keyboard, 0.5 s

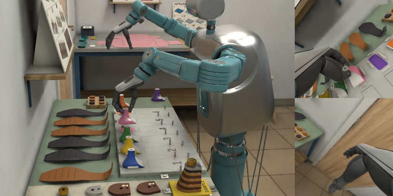R -138 392 1977, 0 100 0, -99 0 -12, 96, tips 15 -12 123, 24 105 124, 6 106 125. L -74 503 1347, 0 100 0, 99 0 12, 13, tips 15 -31 124, 24 -59 126, 6 -60 125. Base. Camera 602, 1 32 95, 100 -2 0

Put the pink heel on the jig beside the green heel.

L> f10 i1 j1 x13
